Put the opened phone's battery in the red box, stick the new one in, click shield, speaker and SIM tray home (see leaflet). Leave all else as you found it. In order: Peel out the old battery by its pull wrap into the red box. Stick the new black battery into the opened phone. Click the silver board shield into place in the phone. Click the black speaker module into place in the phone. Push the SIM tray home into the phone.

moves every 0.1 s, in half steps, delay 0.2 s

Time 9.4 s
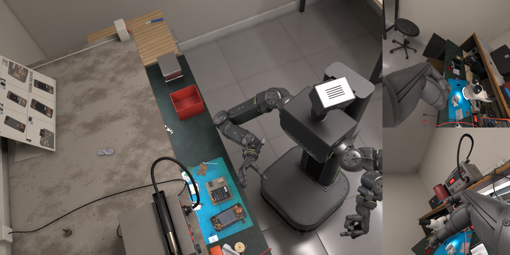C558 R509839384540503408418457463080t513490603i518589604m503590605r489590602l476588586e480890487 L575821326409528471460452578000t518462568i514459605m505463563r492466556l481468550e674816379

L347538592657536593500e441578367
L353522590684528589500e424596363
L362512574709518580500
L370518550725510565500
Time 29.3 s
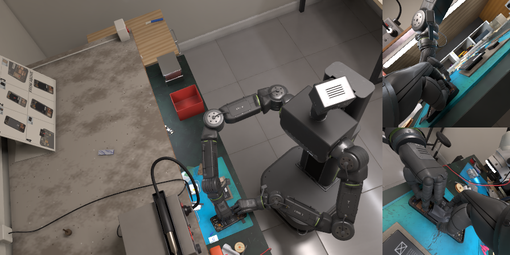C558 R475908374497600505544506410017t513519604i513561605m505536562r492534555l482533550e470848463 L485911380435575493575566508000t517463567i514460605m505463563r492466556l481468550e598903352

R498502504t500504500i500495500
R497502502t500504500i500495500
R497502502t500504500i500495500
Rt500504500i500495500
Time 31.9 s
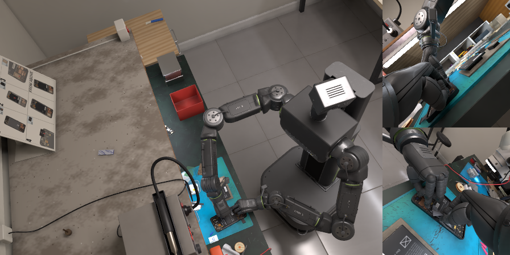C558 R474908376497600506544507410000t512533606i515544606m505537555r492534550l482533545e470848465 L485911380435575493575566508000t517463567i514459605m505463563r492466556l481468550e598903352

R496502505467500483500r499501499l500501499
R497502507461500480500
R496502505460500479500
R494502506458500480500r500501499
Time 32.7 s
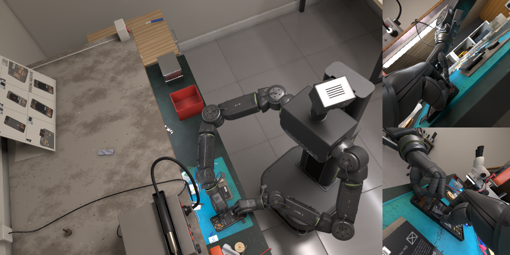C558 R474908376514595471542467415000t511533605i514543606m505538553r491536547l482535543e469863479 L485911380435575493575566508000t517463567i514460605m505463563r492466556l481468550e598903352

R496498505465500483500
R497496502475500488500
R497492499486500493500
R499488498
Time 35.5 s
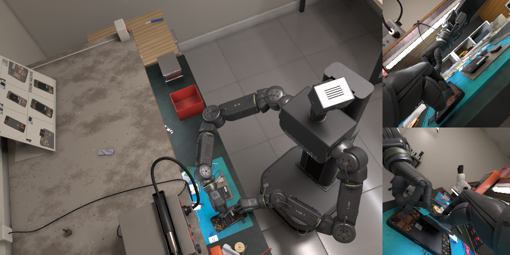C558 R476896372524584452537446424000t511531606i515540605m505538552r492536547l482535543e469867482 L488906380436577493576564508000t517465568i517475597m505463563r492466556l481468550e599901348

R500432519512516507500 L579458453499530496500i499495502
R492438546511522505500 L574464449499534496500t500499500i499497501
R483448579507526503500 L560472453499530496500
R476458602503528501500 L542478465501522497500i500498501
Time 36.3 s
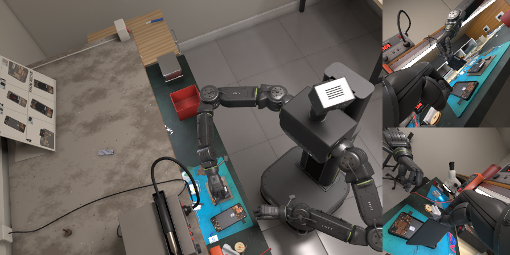C558 R473877385510589456521455413000t511531606i515540605m505538552r492536547l482535543e468845498 L509893369439579509578562488000t518464568i515463604m505463563r492466556l481468550e622874332

R465472624502532499500
R463474625503534498500
R460476625504536499500
R457476624506536498500
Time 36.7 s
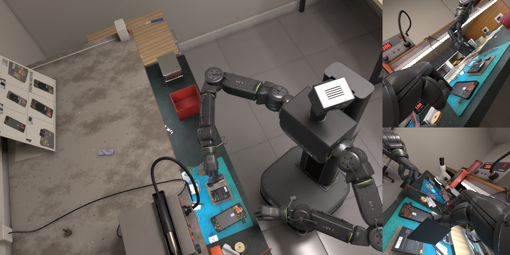C558 R467872407502589455504455411000t511531606i515541605m505538552r492536547l482535543e475841520 L509893368439579510578562488000t518463568i515462604m505463563r492466556l481468550e623873332

R455478624506536498500
R452478623506538498500
R452478623506538498500
R453478625509538499500
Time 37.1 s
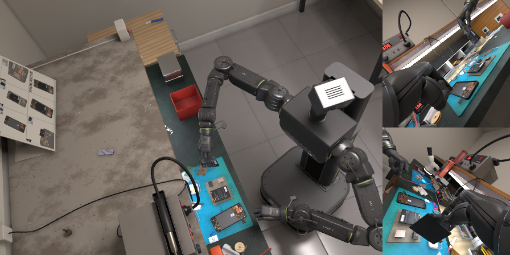C558 R460868428493590457485456411000t511531606i515541605m505538552r492536547l482535543e487845538 L509893368439579510578562488000t518463568i515462604m505463563r492466556l481468550e623873332

R453478625509536499500
R453478625509536499500
R455480624509536496500e555528533
R456484625511534495500
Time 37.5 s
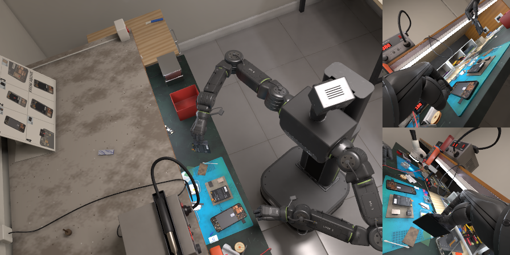C558 R452865449485591462465460416000t511531606i515541605m505538552r492536547l482535543e500849549 L509893368439579510578562488000t518463568i515462604m505463563r492466556l481468550e623873332

R457490627512530492500
R458496629515526490500
R461498629516524487500
R461498629516524487500e524506511
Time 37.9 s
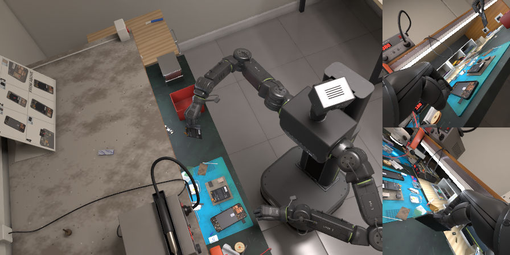C558 R444862470481594470447465423000t511531606i515541605m505538552r492536547l482535543e509854555 L509893368439579510578562488000t518463568i515462604m505463563r492466556l481468550e623873332

R462498628516524487500e516508506
R461498629516524487500
R464500630517524486500
R462500628517522486500e506472506
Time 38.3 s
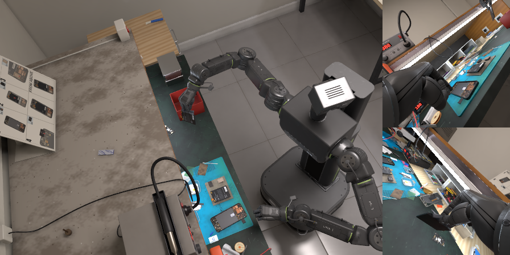C558 R437862492485597480434475429000t511531606i515541605m505538552r492536547l482535543e514855557 L509893368439579509578562488000t518463568i515462604m505463563r492466556l481468550e623873332

R466500619516520487500e503460505
R469498605514518488500e501452504
R478498579512514492500e499462503
R485498553508510494500e496474501
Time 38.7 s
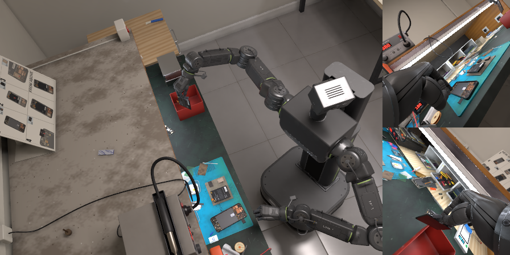C558 R431862514491599490424486437000t511531606i515541605m505538552r492536547l482535543e515852558 L509893368439579509578562488000t518463568i515462604m505463563r492466556l481468550e623873332

R493498529
hold
hold
hold
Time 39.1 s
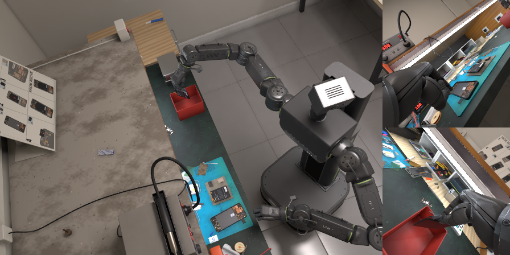C558 R427863526495600495419493442000t511531606i515541605m505538552r492536547l482535543e515847558 L509893368439579509578562488000t518463568i515462604m505463563r492466556l481468550e623873332

hold
hold
hold
R504494499 L503500501
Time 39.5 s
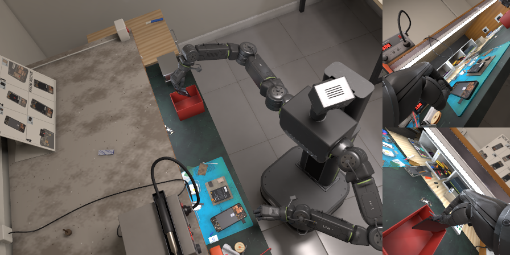C558 R427863526495600496419493442000t511531606i515541605m505538552r492536547l482535543e515847558 L509893368439579509578562488000t518463568i515462604m505463563r492466556l481468550e623873332

hold
hold
L503500501
hold
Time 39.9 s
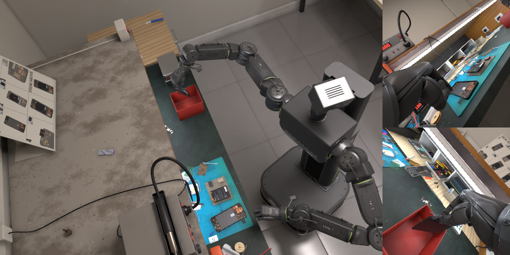C558 R427862526495600496419493442000t511531606i515541605m505538552r492536547l482535543e515847558 L509893368439579509578562488000t518463568i515462604m505463563r492466556l481468550e623873332

hold
hold
hold
R502502499500506500500
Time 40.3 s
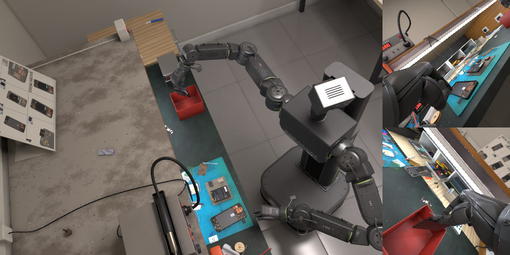C558 R427862526495600496419493442000t511531606i515541605m505538552r492536547l482535543e515847558 L509893369439579509578562488000t518463568i515462604m505463563r492466556l481468550e623873332

R499506498502514499500e507490500
R496516498502524499500
R495524496503532498500e512480504
R493536493502536496500
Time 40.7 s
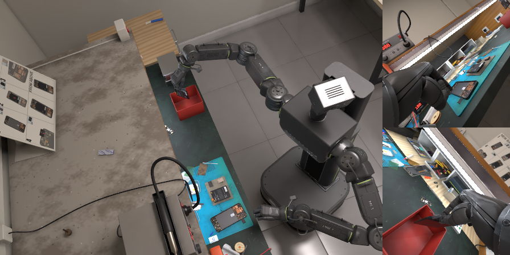C558 R427863526495600496417493444000t511531606i515541605m505538552r492536547l482535543e515847558 L509893369439579509578562488000t518463568i515462604m505463563r492466556l481468550e623873332

R491548494502536496500
R491564494502530496500
R489576495502524496500
R489584495502518496500
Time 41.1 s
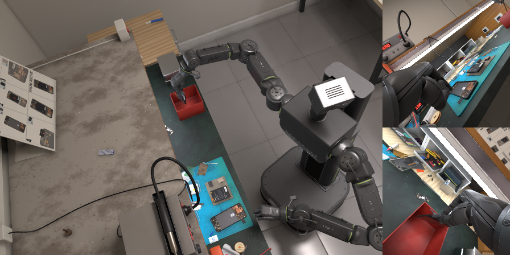C558 R426869525497600498408496462000t511531606i515541605m505538552r492536547l482535543e517844558 L509893368439579509578562488000t518463568i515462604m505463563r492466556l481468550e623874332

R491582497502514496500
R496574498501510497500
R504562499
R515550504
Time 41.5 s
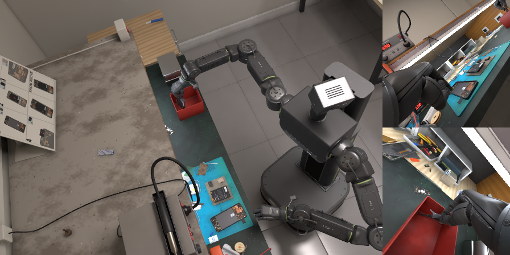C558 R423883525499600500404499473000t511531606i515541605m505538552r492536547l482535543e516843558 L509893368439579509578562488000t518463568i515462604m505463563r492466556l481468550e623874332

R526540507
R534534511
R537534512e528502510
R534536511501500497500e525508510
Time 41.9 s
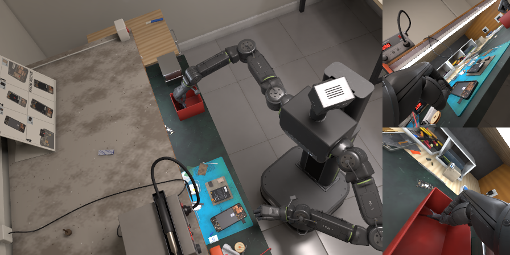C558 R425893525500600500403500476000t511531606i515541605m505538552r492536547l482535543e517843558 L509893369439579509578562488000t518463568i515462604m505463563r492466556l481468550e623874332

R527538508501498494500e512506504
R519538507503496493500
R513540506503494493500i504480490
R509534503502494492500t503518492i502488494m500500502r500500501l500500501
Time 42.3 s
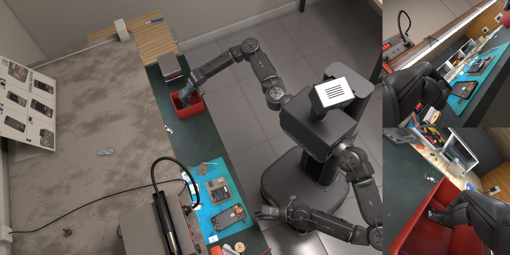C558 R430899527501600500403501475000t511531606i515541605m505538552r492536547l482535543e521843560 L509893369439579509578562488000t518463568i515462604m505463563r492466556l481468550e623873332

R507528503502494492500t502503497i499503499m500500505r500499503l500499503
R506518501t502492499i498515501m500498507r500498507l500499504
R504510499t502490499i498517500m500499507
Rt501489500i498515501m500500505
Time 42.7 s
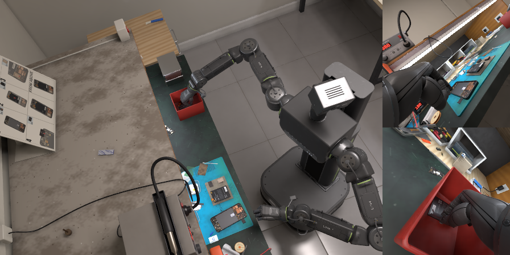C558 R432906528505600502404506472000t511531605i515541605m505537554r492536548l482534544e520843559 L509893368439579509578562488000t518463568i515462604m505463563r492466556l481468550e623874332

R503498501t500495500i499506500r500500502l500500501
R500490500i500501500m500500502r500500502l500500501
R500482500i500499500m500500501l500500501
R499472498l500500501
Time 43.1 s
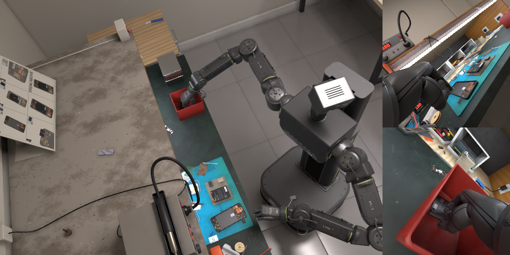C558 R432907528507600502404507471013t512522604i512558605m505537561r492534554l482534547e519844559 L509893368439579509578562488000t518463568i515462604m505463563r492466556l481468550e623874332

R499460498498498501500l501499502
R496440498498494504500
R496420498498492508500
R496402498496488512500
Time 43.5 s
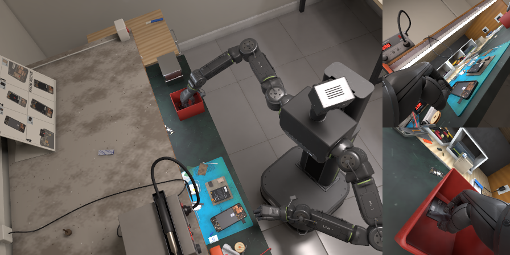C558 R432903528506600502405507471013t512522604i513557605m505536562r492534556l482533549e520843559 L509893368439579509578562488000t518463568i515462604m505463563r492466556l481468550e623874332

R496394498494486513500e516508506
R499408498495488511500
R499432498497490509500
R500464500 L502500499
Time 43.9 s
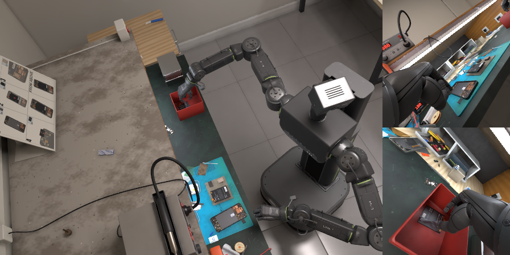C558 R431888527501600500406501465013t512522604i513557605m505536562r492534556l482533550e522843560 L509893368439579509578562488000t518463568i515462604m505463563r492466556l481468550e623874332

hold
hold
hold
hold
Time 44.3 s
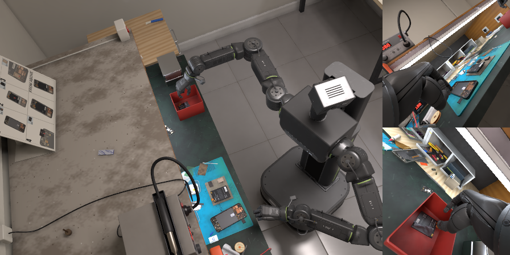C558 R430880527497600499408496461013t512522604i513557605m505536562r492534556l482533550e523844560 L509894368439579510578562488000t518463568i515462604m505463563r492466556l481468550e623873332

Rt500497501i500504501m500500503
Rt500487502i501514502m499503517
Rt500476501i504524501m498521536
Rt500473498i507526498m499541539
Rt500480497i506518497m501549525
Rm502533507
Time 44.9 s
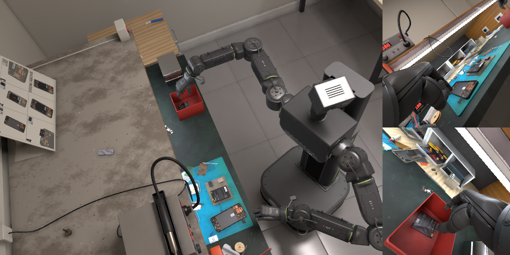C558 R430880527497600499408496461032t512510606i514571607m504539581r492534556l482533550e523844560 L509893368439579509578562488000t518463568i515462604m505463563r492466556l481468550e623873332

Rm501518500
hold
hold
R507496488498496501500t500502501i500497501m500496500
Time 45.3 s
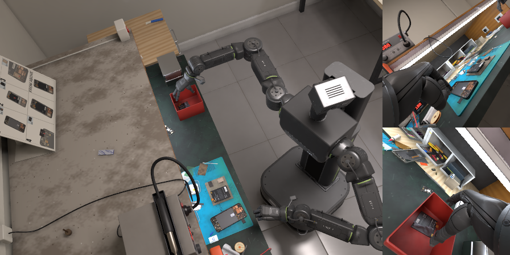C558 R430880527497600499408496461080t512491604i520589604m505586605r492534556l482533550e523844560 L509893368439579509578562488000t518463568i515462604m505463563r492466556l481468550e623873332

R511494473496490505500t500508501i500491501m500490500
R519490449494480509500t500504501i500495501m500499500
R525488429490470514500t501509502i500497501m500497500r500500499l500500499
R529486414488464515500t500501500i500499499m500497499l500500501
